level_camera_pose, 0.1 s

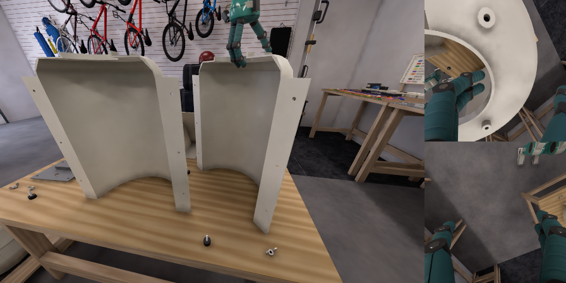R 544 -63 -141, 0 100 0, -81 0 59, 126, tips 0 -75 146, 12 74 147, -12 74 147. L 104 -34 489, 17 98 12, 81 -21 55, 108, tips 0 101 129, 12 -24 147, -12 -25 147. Base. Head 36 26. Camera 1076, 0 44 90, 100 0 0
R636484215500600500419500559126t500500500i500500500m500500500 L526491372517598512581479555108t500500500i500500500m500500500 B500500500 E500500

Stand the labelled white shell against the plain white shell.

L526495372517598512581479555108
